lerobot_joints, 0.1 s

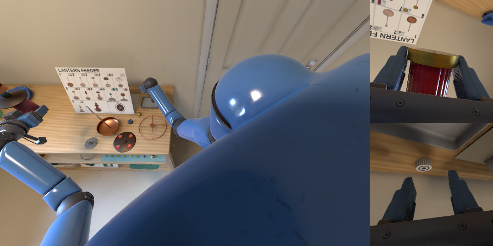R joints 11 29 77 0 -63 0, 740 -348 923, 67 -13 -73, 20 98 0, 48. L joints 4 36 87 28 -61 -25, 800 174 1128, 86 -36 -38, 38 92 0, 65. Torso joints 674. Base. Camera 77 -49 1584, 34 -37 -86, -73 -68 0
{"right_j1.pos": 11.3, "right_j2.pos": 28.6, "right_j3.pos": 77.2, "right_j4.pos": 0.0, "right_j5.pos": -63.0, "right_j6.pos": 0.4, "right_grip.pos": 52, "left_j1.pos": 4.1, "left_j2.pos": 36.4, "left_j3.pos": 87.2, "left_j4.pos": 28.3, "left_j5.pos": -61.2, "left_j6.pos": -25.1, "left_grip.pos": 69, "t1.pos": 674.3, "forward.pos": 0.0, "left.pos": 0.0, "turn_left.pos": 0.0}

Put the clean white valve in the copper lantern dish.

{"right_j1.pos": 12.6, "right_j2.pos": 33.0, "right_j3.pos": 67.1, "right_j4.pos": 0.0, "right_j5.pos": -56.9, "right_j6.pos": 0.0, "right_grip.pos": 52, "left_j1.pos": 4.1, "left_j2.pos": 36.3, "left_j3.pos": 87.5, "left_j4.pos": 28.4, "left_j5.pos": -61.2, "left_j6.pos": -25.1, "left_grip.pos": 57, "t1.pos": 674.4, "forward.pos": 0.0, "left.pos": 0.0, "turn_left.pos": 0.0}
